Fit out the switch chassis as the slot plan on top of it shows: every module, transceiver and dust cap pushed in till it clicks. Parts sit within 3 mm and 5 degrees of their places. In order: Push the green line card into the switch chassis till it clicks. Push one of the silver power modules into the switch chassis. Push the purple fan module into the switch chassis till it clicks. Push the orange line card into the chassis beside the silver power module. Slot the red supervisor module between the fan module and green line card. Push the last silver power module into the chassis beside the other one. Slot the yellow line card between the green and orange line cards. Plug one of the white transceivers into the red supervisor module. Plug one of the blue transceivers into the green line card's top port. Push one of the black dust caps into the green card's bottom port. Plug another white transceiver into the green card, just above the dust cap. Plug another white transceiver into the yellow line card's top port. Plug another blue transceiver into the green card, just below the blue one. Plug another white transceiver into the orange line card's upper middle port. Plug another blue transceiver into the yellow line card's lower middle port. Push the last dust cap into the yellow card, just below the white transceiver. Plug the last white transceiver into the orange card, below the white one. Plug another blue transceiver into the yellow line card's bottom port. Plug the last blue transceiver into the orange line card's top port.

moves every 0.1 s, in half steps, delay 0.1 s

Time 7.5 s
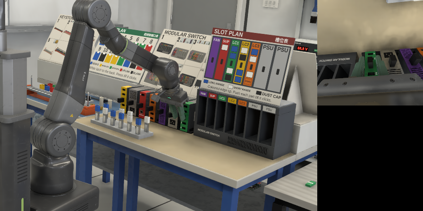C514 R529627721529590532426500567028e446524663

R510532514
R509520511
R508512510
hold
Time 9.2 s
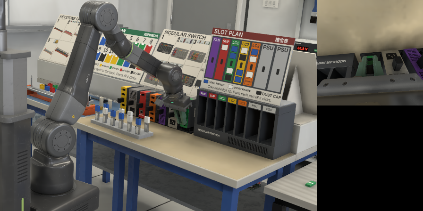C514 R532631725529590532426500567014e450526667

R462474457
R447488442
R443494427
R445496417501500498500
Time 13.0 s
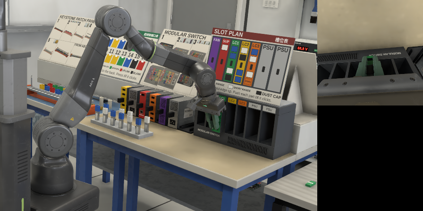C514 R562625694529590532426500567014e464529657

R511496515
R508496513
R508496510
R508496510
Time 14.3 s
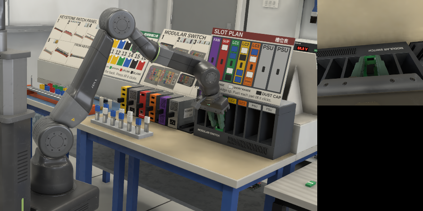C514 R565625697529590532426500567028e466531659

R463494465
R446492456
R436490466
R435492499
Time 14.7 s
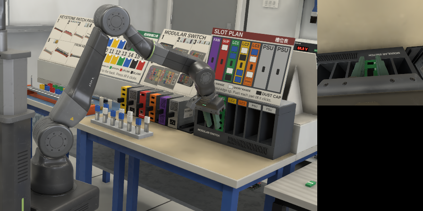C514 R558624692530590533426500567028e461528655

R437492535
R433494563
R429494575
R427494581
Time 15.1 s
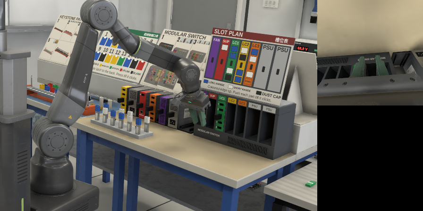C514 R545623697530590532426500567028e450524654

R427494581
R426494580
R427492578
R436492572
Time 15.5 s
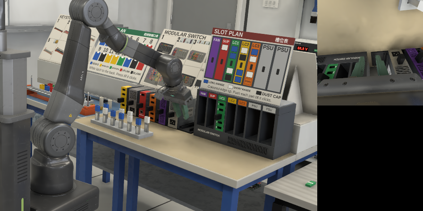C514 R530622714530590532426500568028e442522657

R444496561
R457498546
R471496531
R486496517
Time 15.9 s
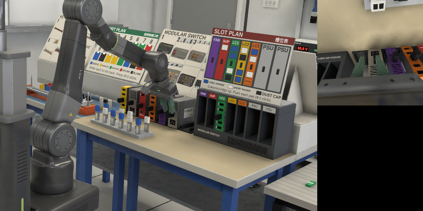C514 R518621727530590532426500567028e437522659

R495498504
hold
hold
R504518505
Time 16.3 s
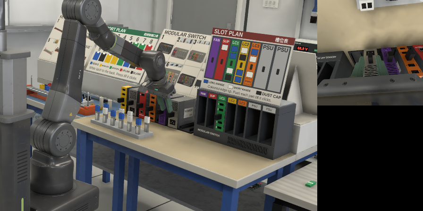C514 R516621729530590532426500567028e437522660

R509538511
R513554516
R515554517
R514546515
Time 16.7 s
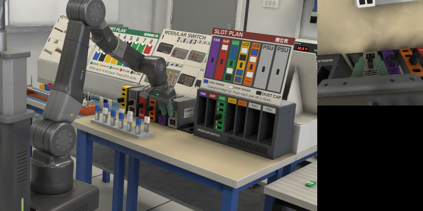C514 R518628732529590532426500567028e441523664

R511532512
R509520511
R508510510
R505504506
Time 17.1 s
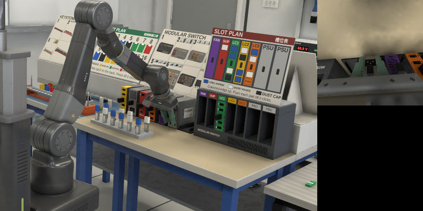C514 R521636735529590532426500567028e446526671

hold
hold
R498498499501500498472
hold
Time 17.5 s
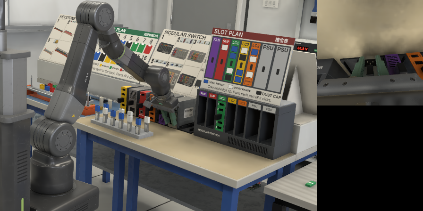C514 R521637736530590532426500567028e447527672

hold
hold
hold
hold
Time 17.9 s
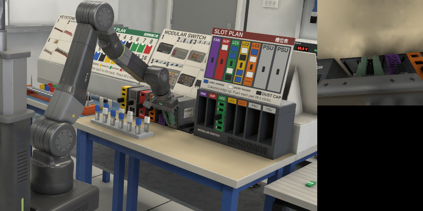C514 R521636736530590533426500567014e446527671

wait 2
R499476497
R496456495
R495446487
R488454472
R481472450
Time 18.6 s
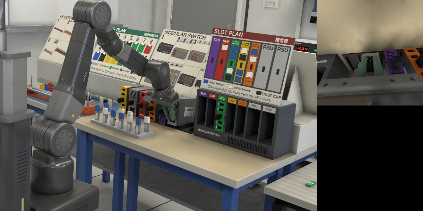C514 R521630735530590533426500567015e444525668

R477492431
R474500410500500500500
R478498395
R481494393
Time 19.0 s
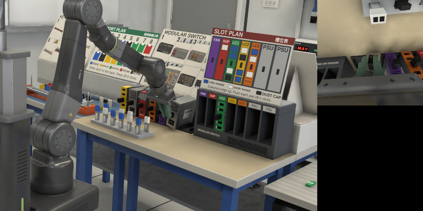C514 R516626723529589534426499567014e437521658

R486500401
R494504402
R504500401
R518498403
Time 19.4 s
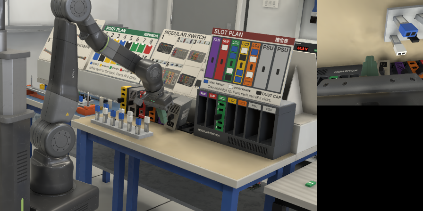C514 R513626700530589534426499567000e430519646

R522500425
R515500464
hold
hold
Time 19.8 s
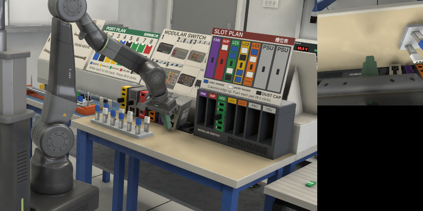C514 R517626685530589534426499567000e428518643

R501496527505494503528
R502492557509486508500
R503488587512478511500
R503486602514474515500
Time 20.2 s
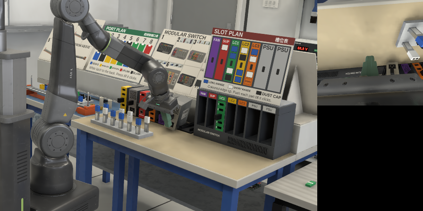C514 R517625691526589538423496563000e431519644

R503486599514474515500
R503486587514478512500
R502488564512484508500
R501492544508488506500
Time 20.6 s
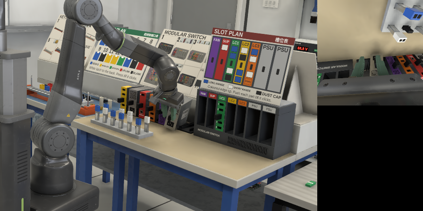C514 R518622711510587549414483548028e440521652

R500496522505494503500
hold
R497498501502500501500
hold
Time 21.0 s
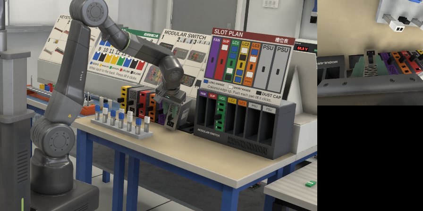C514 R519622717505585553412478543028e443522654

R499502502
R499518509
R498534518
R497546525
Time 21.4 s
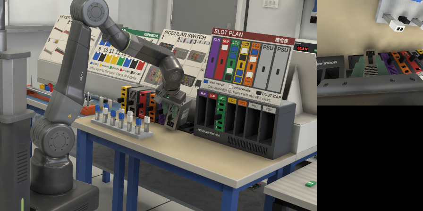C514 R518623718504585553412478542028e444522655

R499548526
R500542524
R500532522
R502518518
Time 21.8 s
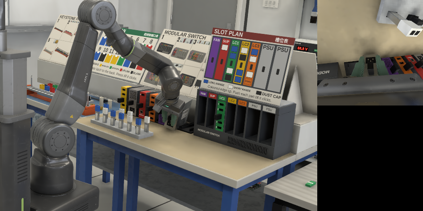C514 R519633724504585553412478542028e450525660

R503510514500502500500
hold
hold
R500498500500500500472
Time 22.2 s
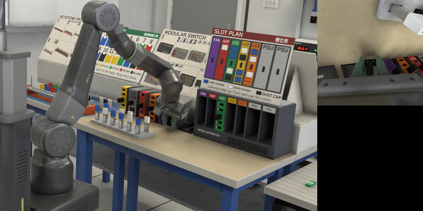C514 R519636727504585553413478543028e452526663

hold
hold
hold
hold
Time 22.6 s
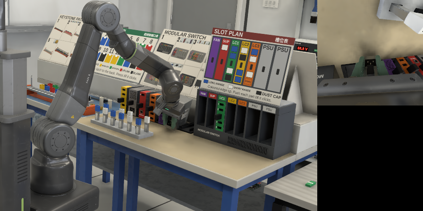C514 R519636727504585553413478543018e452526663

hold
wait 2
R500476493
R502454487
R502448479501504496500
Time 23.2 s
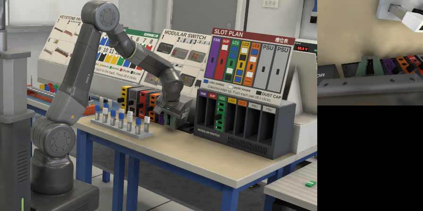C514 R519634726503586552413477543014e452526663

R496456471498510492500
R485472458492516487500
R476484447489522485500
R471490439487524484500
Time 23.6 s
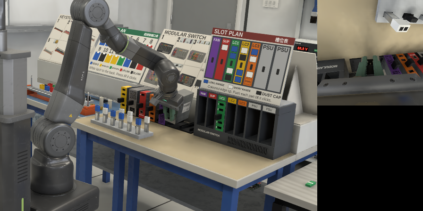C514 R519627720511587548415483550014e444522657

R474492429487524484500
R478492415489518488500
R488494404492512490500
R504494399497506493500
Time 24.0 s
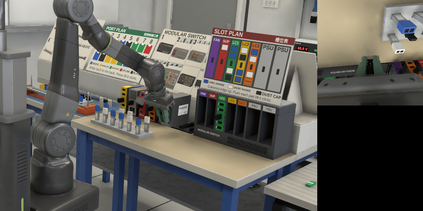C514 R513626702527590534425498566014e432519648

R519496401
R540496406501502498500
R557496413
R571496420
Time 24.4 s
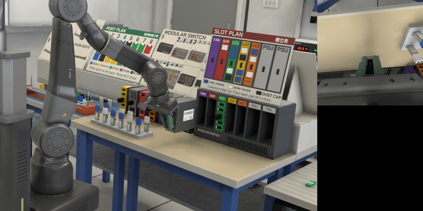C514 R519626682529590533426499567014e429518643

R581496424
R586496428
R584496427
R584494427
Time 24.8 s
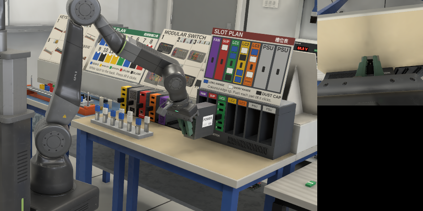C514 R536626666529590533426499567014e440520643

R584494427
R580494429
R577494437
R574494459
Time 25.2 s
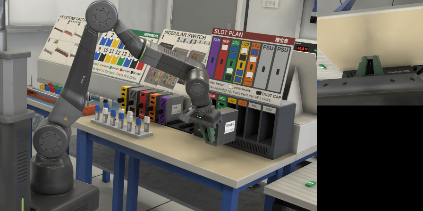C514 R554626651528590533426499567014e456524641

R572496484
R554494506
R535494519
R515494517
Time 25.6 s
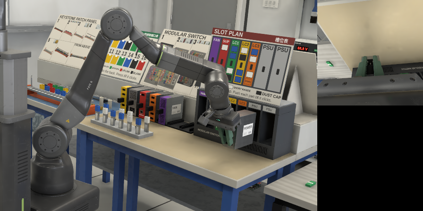C514 R568625648529590532426499568014e468529640

hold
hold
hold
R498494499502500497500
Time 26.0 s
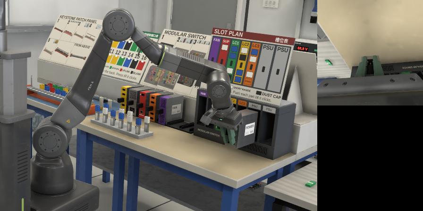C514 R569625649529590532426499567014e469530640

hold
R501494503
R504492508
R506492509
R506494509
